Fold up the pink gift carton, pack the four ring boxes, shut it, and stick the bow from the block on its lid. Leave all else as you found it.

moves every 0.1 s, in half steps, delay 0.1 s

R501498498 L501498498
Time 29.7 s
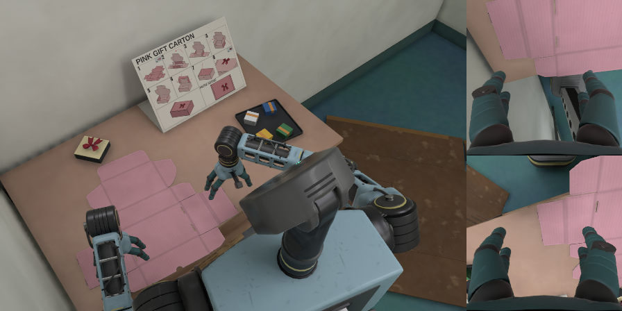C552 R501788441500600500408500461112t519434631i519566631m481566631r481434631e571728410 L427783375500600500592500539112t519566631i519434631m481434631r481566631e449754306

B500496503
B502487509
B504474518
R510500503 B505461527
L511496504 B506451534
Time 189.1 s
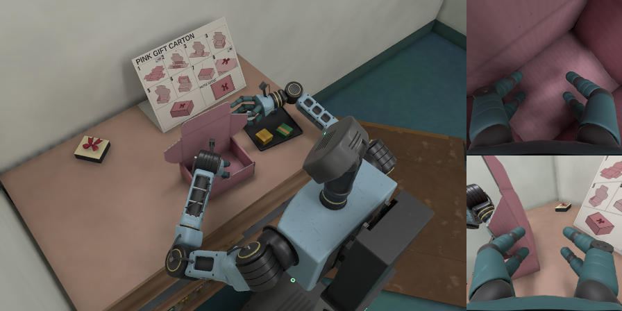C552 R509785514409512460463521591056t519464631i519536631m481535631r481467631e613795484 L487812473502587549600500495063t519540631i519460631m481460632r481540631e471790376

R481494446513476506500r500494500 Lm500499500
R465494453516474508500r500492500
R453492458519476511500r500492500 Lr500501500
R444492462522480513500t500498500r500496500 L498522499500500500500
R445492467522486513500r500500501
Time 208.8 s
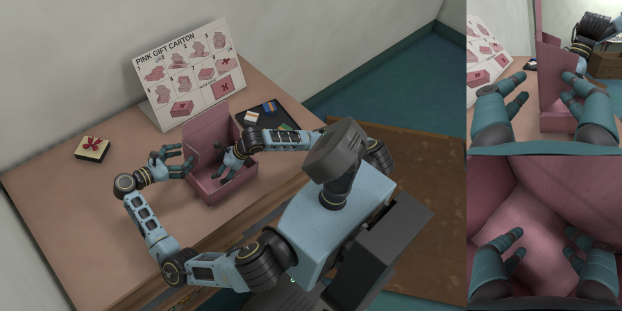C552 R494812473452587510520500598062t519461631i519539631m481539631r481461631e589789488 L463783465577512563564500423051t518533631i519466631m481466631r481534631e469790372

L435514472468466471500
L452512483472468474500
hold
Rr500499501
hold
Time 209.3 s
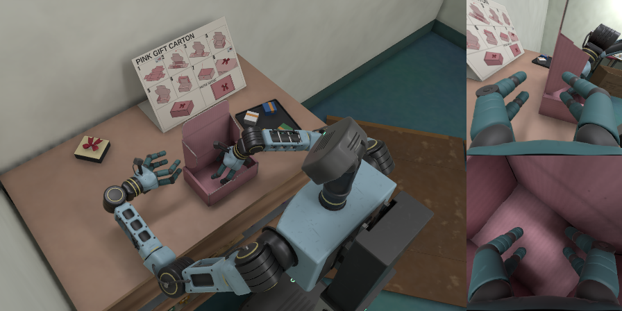C552 R494812473452587510520500598062t519461631i519539631m481539631r481461631e589789488 L453785460567513573574480435052t518534631i519466631m481466631r481534631e467790366

hold
Rm500500501
R502512501t500498500i500502500m500503500r500496500 L506500494498500503500t500507500i500493500m500493500r500507500
R502474497498502499500 L520500463495500516500
R506432490t500498500r500495500 L537500427490500529500
R512402484500504504500m500503500 L554498399487502541500
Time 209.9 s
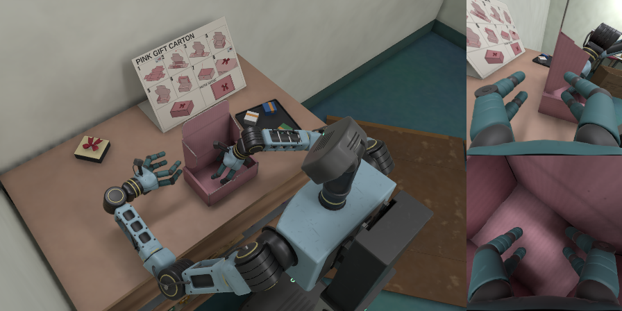C552 R494812473453588509520500598064t519460631i519540631m481539631r481460631e589789488 L453785459566515573575480436060t518539631i519462631m481462632r481538631e468791363

R525398473503504511500i500501500m500501500r500499500 L562496386485504545500
R547418465507502527500r500501500 L566498383484506546500
R567438459510498538500 L562500393483508544500
R580456464509488524500 L545500425487508529500
R585466474509474501500r500501500 L527500458492506516500
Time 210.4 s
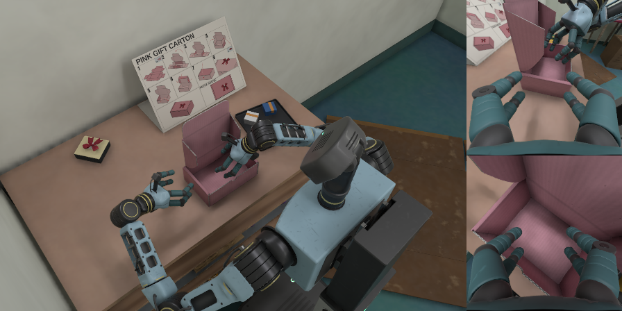C552 R499794468443582512522500598066t519459631i519541631m481542631r481457631e591788489 L463786438559540570578496437066t518541631i519459631m481460631r481541631e469790338

R585476498516452477500
R585484518526430464500
R587488534532414463500
R589488542535406465500
R585490549537404473500
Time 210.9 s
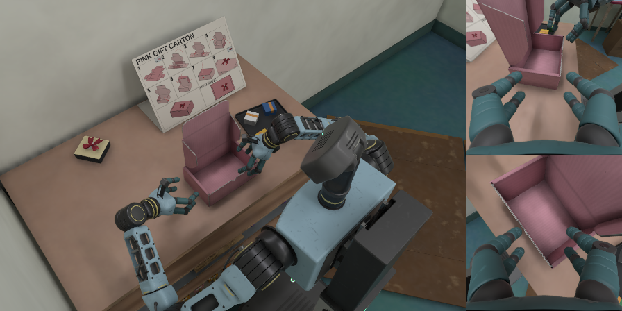C552 R516789468449586505487487598066t519459631i519541631m481542631r481458631e602782495 L466786433557547567576500435066t518541631i519459631m481460631r481541631e469788333

R574490556542404481500
R551492566550408490500
R531496577556412496500
R512496589552410491500
R501498596545406483500
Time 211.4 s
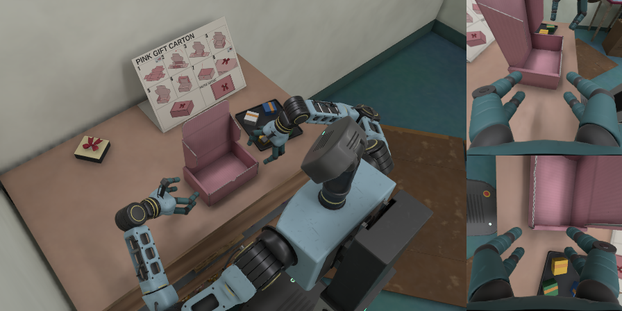C552 R529788479458590503431465563066t519459631i519541631m481542631r481458631e617773499 L466786433557547567576500435066t518541631i519459631m481460631r481541631e469788333

R493496601537402473500
R490498602533400468500
R490498602527398467500
R490502602523398469500
R488506605522396471500
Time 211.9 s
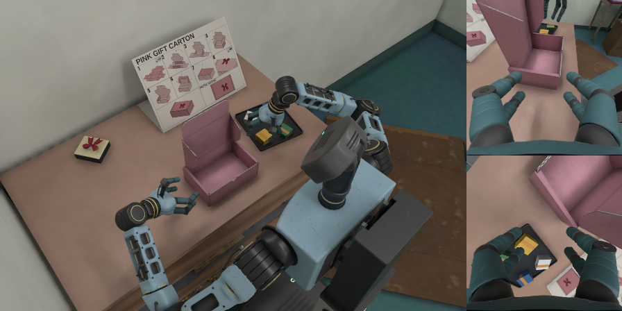C552 R528787499470595503405470496066t519459631i519541631m481542631r481458631e614767501 L466786433557547567576500435066t518541631i519459631m481460631r481541631e469788333

R486514608520394475500
R485522615519394476500
R483530618518394478500
R483534621516392481500
R484532612513400482500
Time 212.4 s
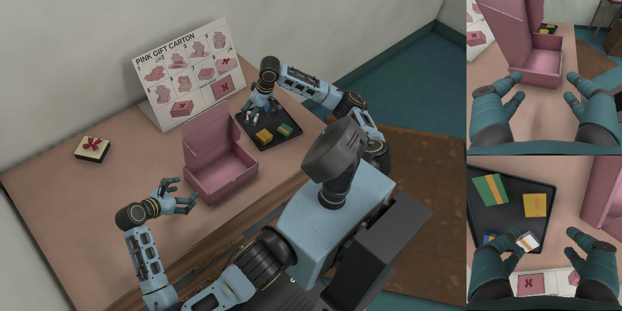C552 R525791522487599499430491430066t519459631i519541631m481542631r481458631e602762503 L466786433557547567576500435066t518541631i519459631m481460631r481541631e469788333

R489522580510428487500
R495512544
hold
hold
hold
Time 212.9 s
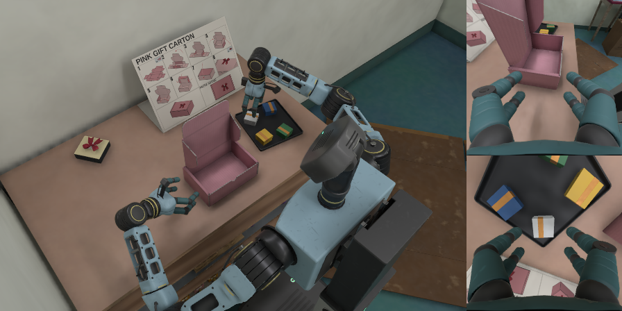C552 R523795537495600501468499405066t519459631i519541631m481542631r481458631e592758503 L466786433557547567576500435066t518541631i519459631m481460631r481541631e469788333

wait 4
L502498497
hold
hold
hold
R504536498t500501500i500499500
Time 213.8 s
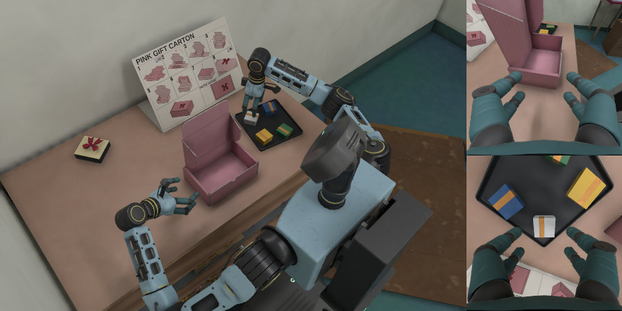C552 R523795537495600501468500405066t519459631i519541631m481542631r481458631e592759503 L466786432558547567576500435066t518541631i519459631m481460631r481541631e469788333

R505572496t500506500i500491500m500491500r500509500
R507588497t500503500i500497500m500496500r500504500
R504582498t500507499i500489499m500489499r500511499
R504554498t500499500i500502500m500501500r500499500
Rt500499500i500502500
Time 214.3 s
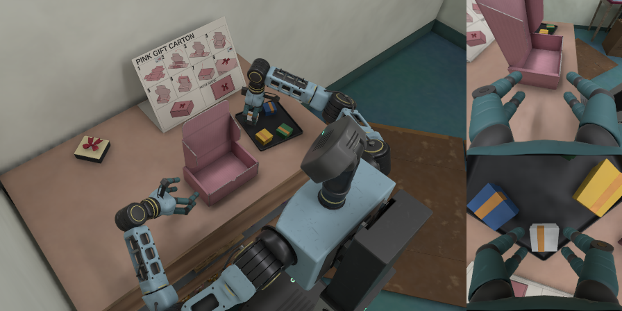C552 R523808537495600501468500405054t519464631i519534631m481535631r481465631e594763502 L466786433557547567576500435066t518541631i519459631m481460631r481541631e469788333

Rm500504500
R501502498r500498500
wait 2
Rt500505500i500495500m500495500r500505500
hold
Rt500505500i500495500m500495500r500505500
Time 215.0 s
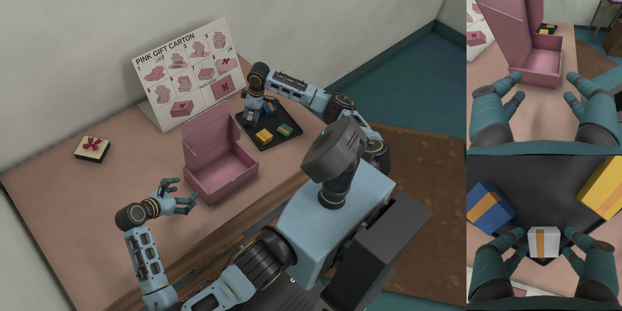C552 R523811537495600501468500405058t519463631i519537631m481538631r481463631e594765502 L466786432557547567576500435066t518541631i519459631m481460631r481541631e469788333

Rt500505500i500495500m500495500r500505500
Rt500505500i500495500m500495500r500505500
Rt500505500i500495500m500495500r500505500
Rt500500501i500499500m500495500r500505500
Rt500501500i500497500m500497500r500503500
Rt500505499i500492499m500492499r500507499
Rt500509498i500487497m500488497r500512497
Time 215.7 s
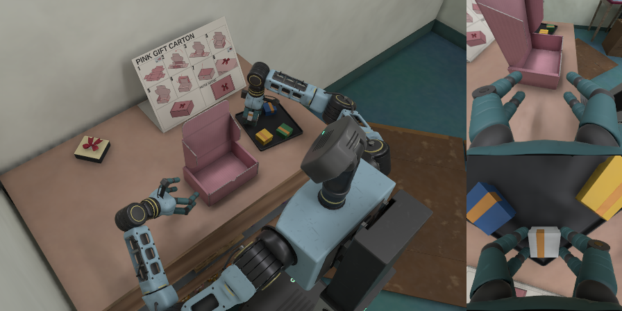C552 R523810537495600501468500405044t519470631i519530631m481530631r481470631e594765502 L466786432557547567576500435066t518541631i519459631m481460631r481541631e469788333

Rt500509498i500486497m500486497r500514497
hold
Rr500513497
hold
hold
hold
hold
R504498500
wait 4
R502468497
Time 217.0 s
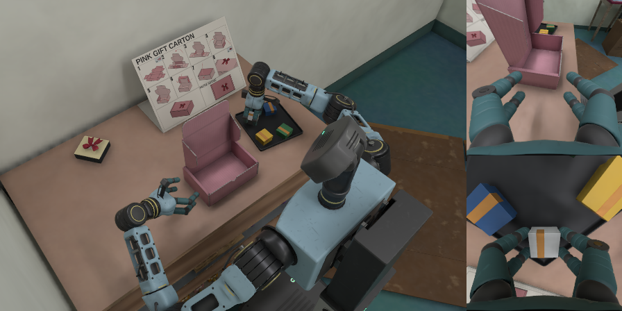C552 R524810537495600501468500405042t519471631i519529631m481529631r481471631e594765502 L466786432557547567576500435066t518541631i519459631m481460631r481541631e469788333

R503440490500502500500
R507426474500508500500
R513430452500516500500e521480508
R520442421500528500500
R526452394500536500500e545492506
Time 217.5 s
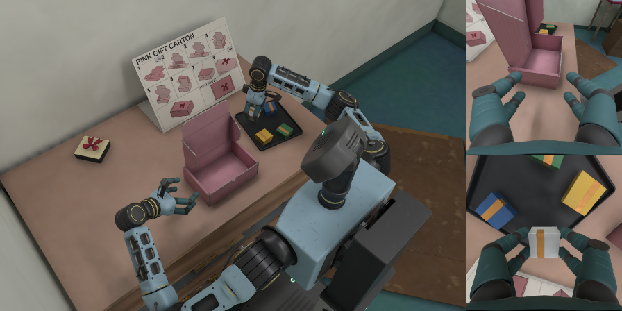C552 R525800532495600502463500407042t519471631i519529631m481529631r481471631e596762503 L466786432558547567576499435066t518541631i519459631m481460631r481541631e469788333

R531460374500542500500e548488506
R535464365500546500500e550476507
R535466360498548499500e543466507
R532468361497548501500e525464506
R523472365496544500500e509462505
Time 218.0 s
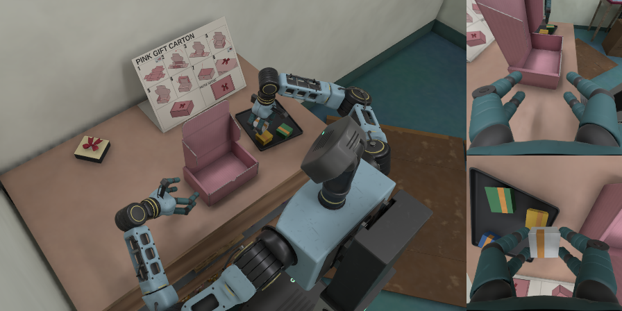C552 R530792508496600505438501422042t519471631i519529631m481529631r481471631e606759504 L466786432558547567576499435066t518541631i519459631m481460631r481541631e469788333

R507476371496540500500e485464505
R479482380496528500500e451464503
R451486387e419472498 Le497496498
R423492395e393468492
R405498401e376466481
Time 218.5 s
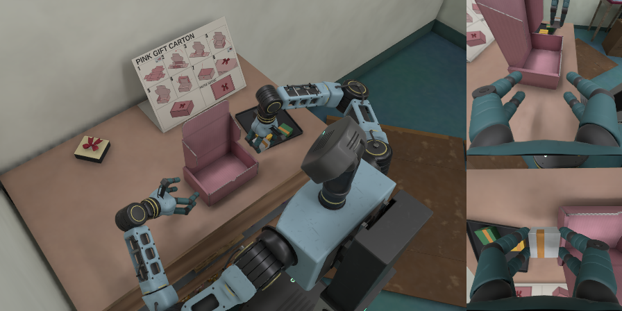C552 R528787483497600505422500437042t519471631i519529631m481529631r481471631e602752505 L466786433558547567576500435066t518541631i519459631m481460631r481541631e469788333

R390504411
R384510421
R383516434
R388524449500500504500
R405534476497500510500
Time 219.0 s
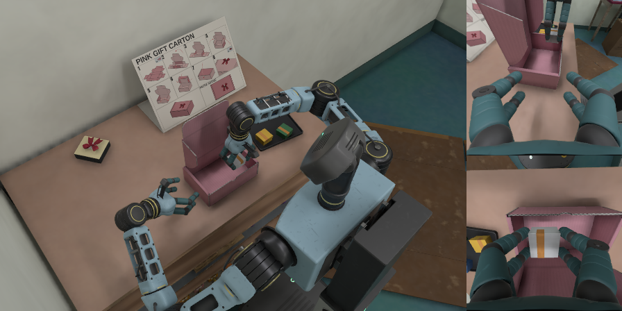C552 R505789467498600504422501437042t519471631i519529631m481529631r481471631e577748499 L466786432557547567576499435066t518541631i519459631m481460631r481541631e469788333

R421544499492500516500
R432554520488498523500
R436562529485498526500
R443564524486498524500
R453562516489498519500
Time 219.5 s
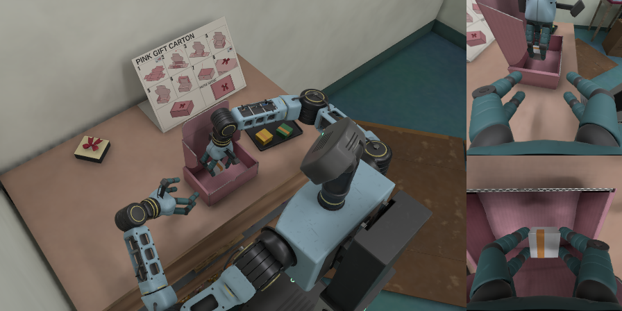C552 R489799468487599497423488437042t519471631i519529631m481529631r481471631e568753494 L466786432557547567576500435066t518541631i519459631m481460631r481541631e469788333

R468560506497500510500
R483556501501500503500
R493540500503500499500
hold
R502510501
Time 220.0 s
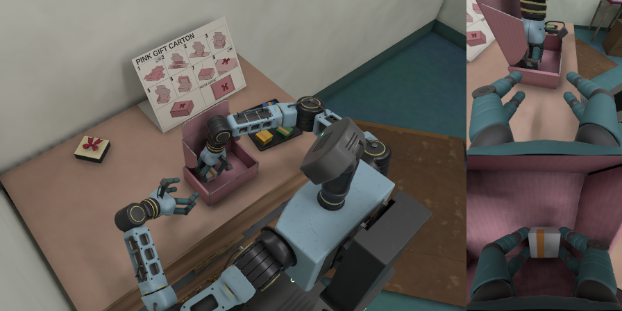C552 R484809469483598495424483437042t519471631i519529631m481529631r481471631e567759492 L466786432557547567576500435066t518541631i519459631m481460631r481541631e469788333

hold
R503500499
hold
Rt500506499i500490498m500490498r500509498
Rt500502500i500497500m500497500r500503500
Rt500499500i500501500m500501500r500499500
Rt500497500i500503500m500503500r500497500
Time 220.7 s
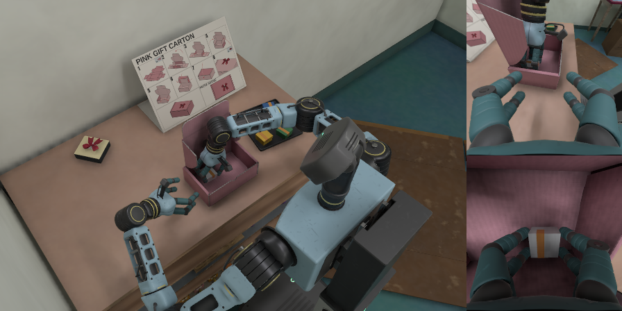C552 R484810469483598495424484437043t519471631i519530631m481530631r481471631e567759492 L466786432558547567576500435066t518541631i519459631m481460631r481541631e469788333

Rt500495500i500505500m500505500r500495500
hold
Ri500502500
Rt500498500i500501500r500498500
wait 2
R503494499
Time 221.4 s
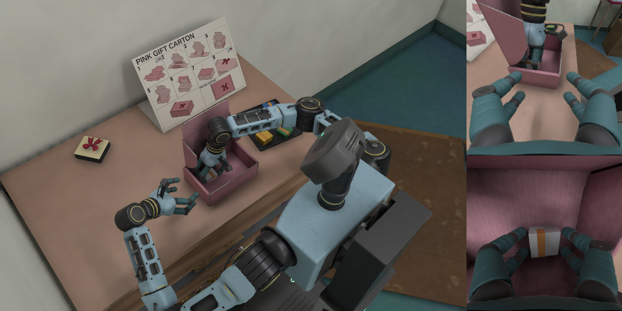C552 R484810469483598495424484437053t519465631i519534631m481535631r481466631e567759492 L466786432558547567576500435066t518541631i519459631m481460631r481541631e469788333

R509474501498500503500
R519450500
R540436496505500496500
R563432489511502486500
R575434480518502478500
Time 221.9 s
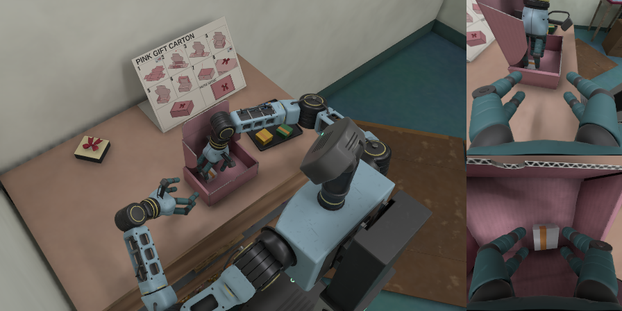C552 R487803468483598496424484437053t519465631i519535631m481535631r481465631e569757494 L466786432558547567576500435066t518541631i519459631m481460631r481541631e469788333

R584438476519502476500
R595448489514502480500
R608460511
R619474539
R625482559499500497500
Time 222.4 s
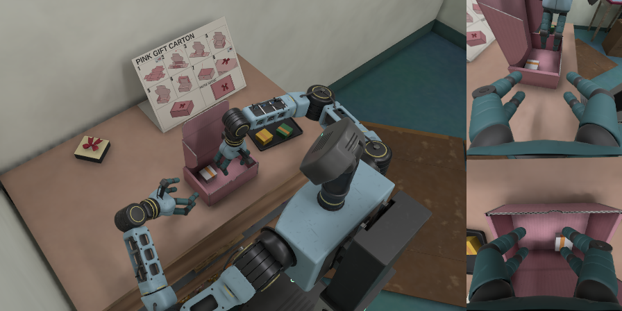C552 R505792467494600505422499437053t519465631i519535631m481535631r481465631e574751497 L466786432558547567576499435066t518541631i519459631m481460631r481541631e469788333

R625490575494500506500e647500539
R623494586489498514500
R617498596486498520500
R610502604487496518500
R601506612495490509500
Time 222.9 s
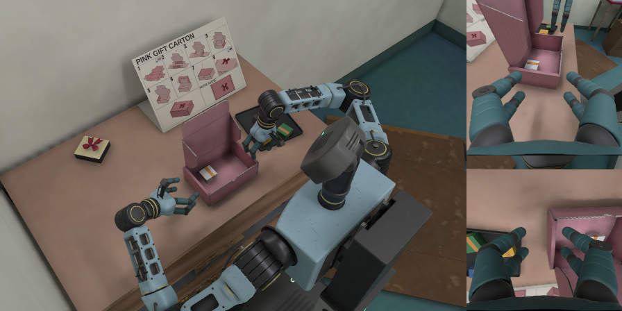C552 R528791483486599499423489437053t519465631i519535631m481535631r481465631e604752505 L466786432558547567576500435066t518541631i519459631m481460631r481541631e469788333

R590510617502486497500
R584514620507482488500
R578516622510480483500
R577516624511480481500
R574516617511480481500
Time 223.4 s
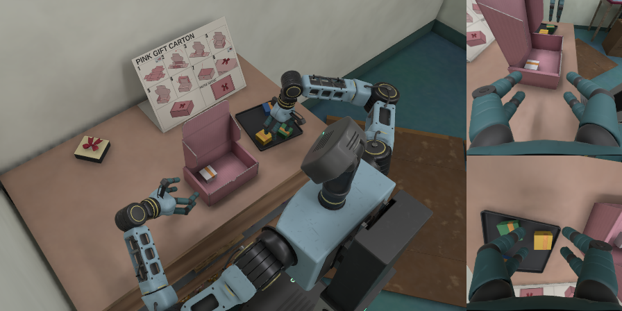C552 R545793507489599499430492429053t519465631i519535631m481535631r481465631e626751502 L466786432557547567576500435066t518541631i519459631m481460631r481541631e469788333

R556512585510486487500e517488494
Re509494496
hold
R504500505
R502500501501500498500
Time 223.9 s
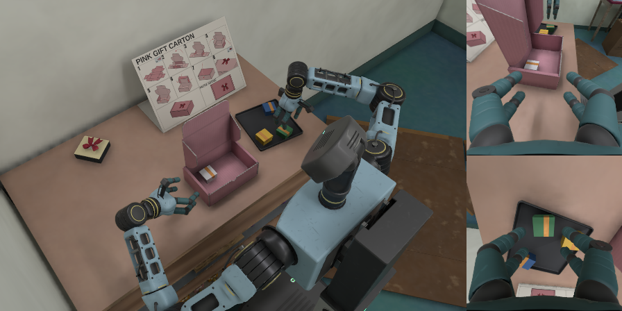C552 R554795520495600503436499424053t519465631i519535631m481535631r481465631e630750500 L466786433557547567576500435066t518541631i519459631m481460631r481541631e469787333

hold
hold
R501536498t500497500i500504500m500503500r500497500
R499572497500502500500
R501588498i500503500r500497500
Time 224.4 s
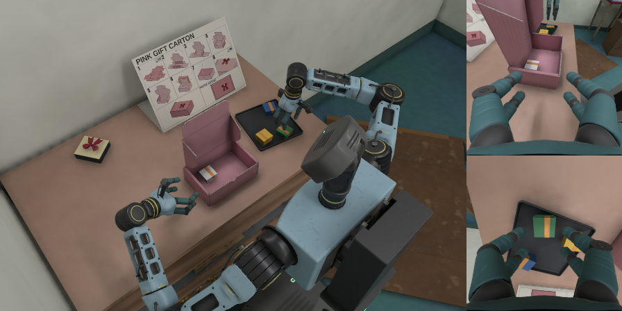C552 R554798521496600503436500424056t519464631i519536631m481536631r481464631e630751500 L466786432557547567576500435066t518541631i519459631m481460631r481541631e469787333

R501580498
R501554498
hold
R501510498
hold
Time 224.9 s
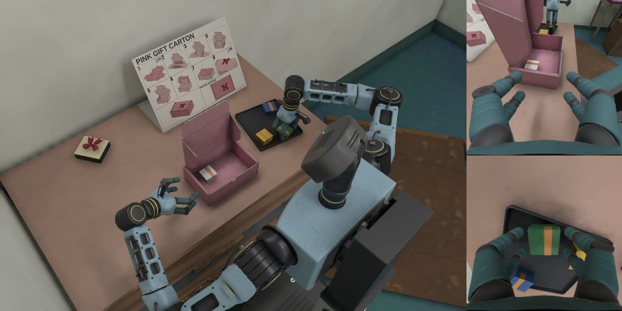C552 R554810521496600503435500424059t519462631i519538631m481538631r481462631e630754500 L466786433557547567576500435066t518541631i519459631m481460631r481541631e469787333

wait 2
Rt500505500i500495500m500495500r500505500
hold
Rt500505500i500495500r500505500
Rt500505500i500495500m500495500r500505500
Rt500505500i500495500m500495500r500505500
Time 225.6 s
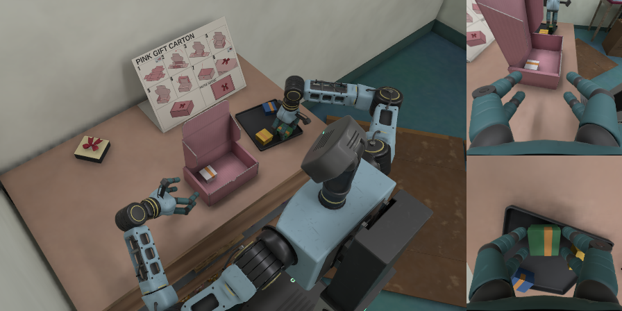C552 R554810521496600503435500424051t519467631i519534631m481534631r481466631e630754500 L466786433557547567576500435066t518541631i519459631m481460631r481541631e469787333

Rt500505500i500495500m500495500r500505500
Rt500500501i500499500m500494500r500505500
Rt500502500i500496499m500496499r500504499
Rt500505499i500491498m500491498r500508498
Rt500510498i500486497m500486497r500514497
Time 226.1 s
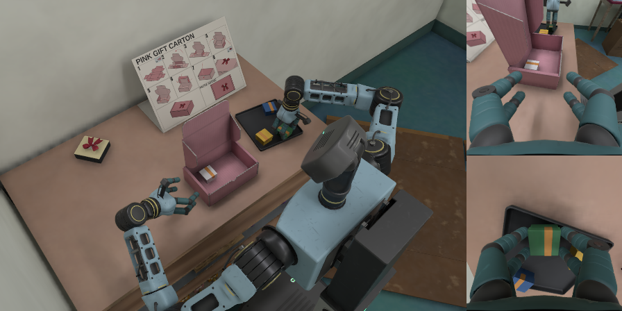C552 R554810521496600503435500424045t519470631i519531631m481530632r481470631e630754500 L466786433557547567576500435066t518541631i519459631m481460631r481541631e469787333

Rt500509498i500486497m500486497r500514497
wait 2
R499468497
R496438491
R488422474500504500500
R475426452501508498500
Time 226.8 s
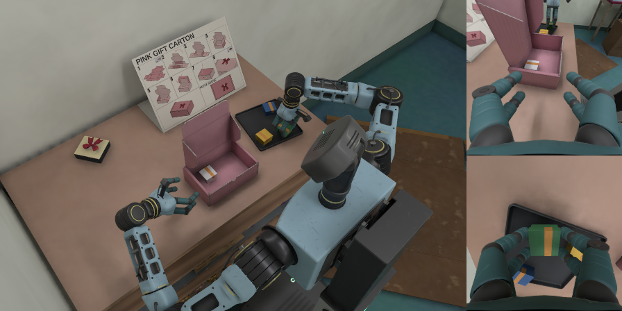C552 R553805520496600504435500424042t519472631i519529631m481529631r481471631e630753500 L466786433557547567576500435066t518541631i519459631m481460631r481541631e469787333

R457436425500512500500e463486515
R442444402500516500500
R434450385498518499500
R429452378500520500500
R423460376500518500500
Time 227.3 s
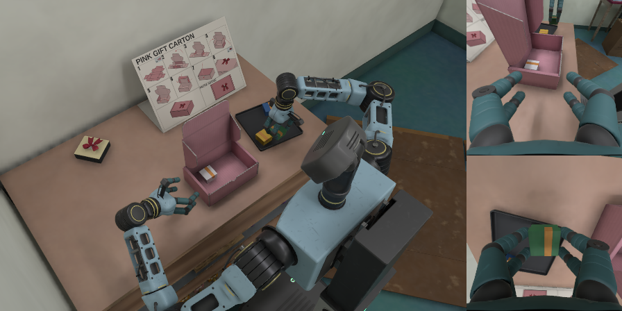C552 R543793503497600504428500431042t519472631i519529631m481529631r481471631e622751503 L466786433557547567576500435066t518541631i519459631m481460631r481541631e469787333

R416466380500514500500
R409476384
R401486389497504501500e364492493
R393496398
R387504409499502502500
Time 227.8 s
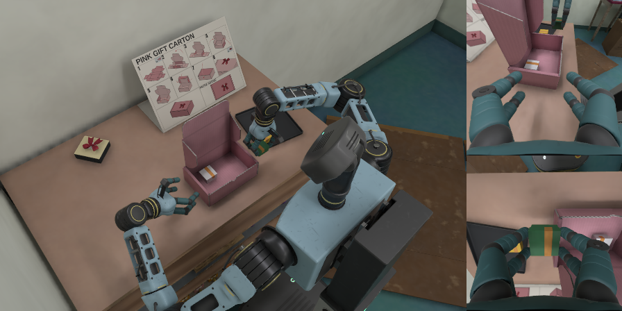C552 R525787480498600505423501437042t519472631i519529631m481529631r481471631e599751505 L466786433557547567576500435066t518541631i519459631m481460631r481541631e469787333

R384514425
R385524443
R400534472504500498500
R419544498510500492500
R442556530517500487500
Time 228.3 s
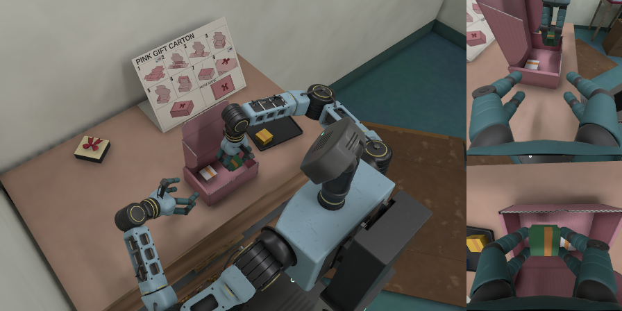C552 R503791468499600505422503437042t519472631i519529631m481529631r481471631e574750497 L466786432557547567576500435066t518541631i519459631m481460631r481541631e469788333

R461564553522500483500
R482566561519500484500
R497564556514500488500
R506564541508500495500
R509558524502500501500
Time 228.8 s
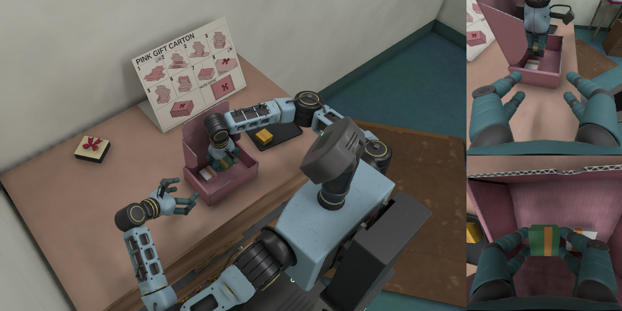C552 R497804477510598516423518439042t519472631i519529631m481529631r481471631e564752491 L466786432557547567576500435066t518541631i519459631m481460631r481541631e469788333

R507542511498500503500
hold
hold
R503502499
hold
hold
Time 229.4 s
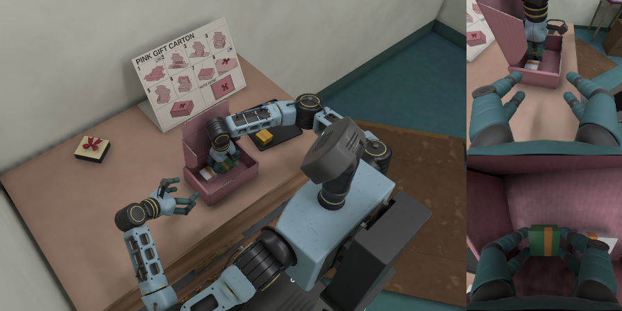C552 R497810479509598516423517439042t519472631i519529631m481529631r481471631e566756492 L466786432558547567576500435066t518541631i519459631m481460631r481541631e469788333

Rt500504499i500494499m500493499r500507499
Rt500501500i500501500m500501500r500501500
Rt500498500i500502500m500502500r500498500
Rt500496500i500504500m500504500r500496500
Rt500494500i500505500m500505500r500495500
Rt500495500i500505500r500495500
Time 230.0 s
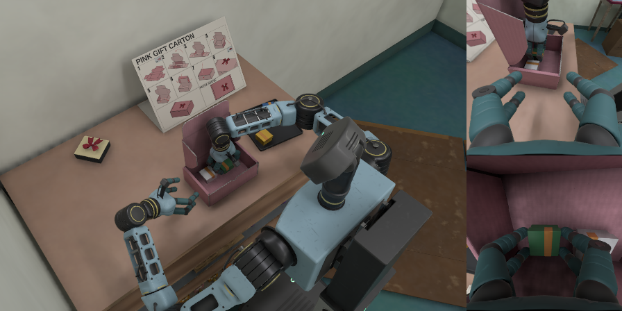C552 R497810479509598516423517439047t519468631i519532631m481532631r481468631e566756492 L466786432558547567576500435066t518541631i519459631m481460631r481541631e469788333

Rt500497500i500503500r500497500
Ri500501500
hold
hold
R502486497503500499500
R501462491504500498500e485476493
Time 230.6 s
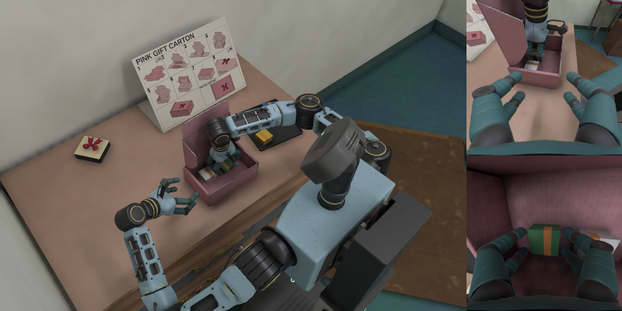C552 R497810479509598516423517439055t519465631i519535631m481535631r481465631e566756492 L466786432558547567576500435066t518541631i519459631m481460631r481541631e469788333

R499444478500500500500
R500438461493500508500
R512438449488500516500
R532438447483498520500
R556442457483498520500
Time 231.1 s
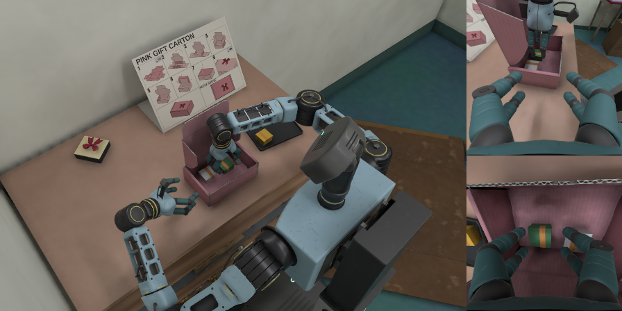C552 R498800473505599513422512438055t519465631i519535631m481535631r481465631e566752492 L466786432558547567576499435066t518541631i519459631m481460631r481541631e469787333

R575452475486498515500
R594462503491500511500
R610472531494500506500
R619482558493500508500e640500542
R621490578488498512500e664502533
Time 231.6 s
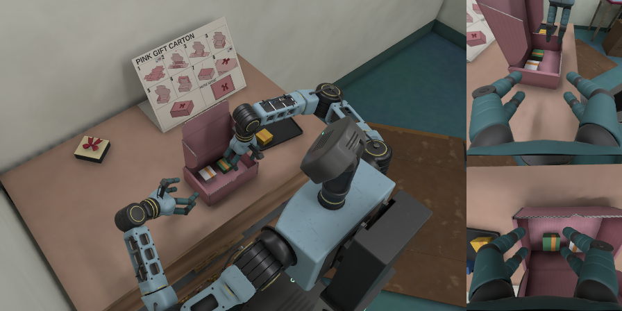C552 R513791472495600506422499437055t519465631i519535631m481535631r481465631e581752501 L466786432558547567576500435066t518541631i519459631m481460631r481541631e469787333

R615496592485500517500
R602500606484502519500
R583502618487508513500
R560506629493516503500
R540508639497522493500
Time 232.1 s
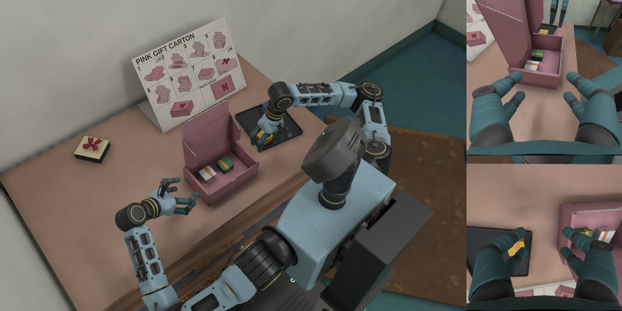C552 R533791491484599497422485439055t519465631i519535631m481535631r481465631e614753504 L467786432557547567576500435066t518541631i519459631m481460631r481541631e469787333

R527510642498528487500
R521510643499530486500
R517510643502530485500
R517510643502530485500e458492507
R517510643504530486500e448488509
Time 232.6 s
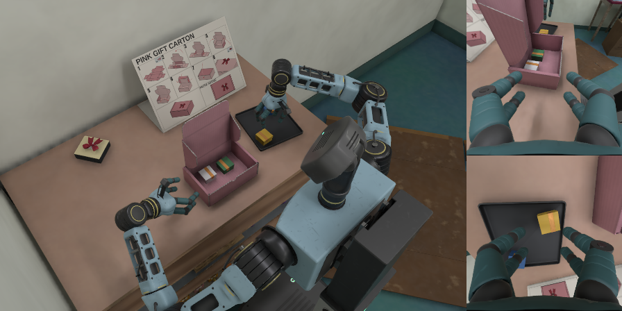C552 R538793520491600497411490455055t519465631i519535631m481535631r481465631e617752504 L466786433557547567576500435066t518541631i519459631m481460631r481541631e469787333

R516510645504530486500
R514510644506530487500
R512508619504526489500
R510504573
hold
